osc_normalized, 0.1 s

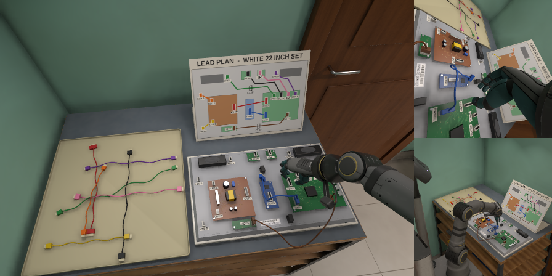R 493 134 970, 5 -11 -99, 74 67 -3, 23, tips 13 22 104, 18 57 105, 4 59 105. Base. Camera 208 414 1601, 58 -7 -81, -12 -99 0

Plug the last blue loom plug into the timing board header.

[0.017, 0.020, 0.001, -0.075, -0.028, 0.073, 0.50, 0.000, 0.000, 0.000, 0.000, 0.000, 0.000, 0.000, 0.000, 0.000, 0.000, 0.000, 0.000]
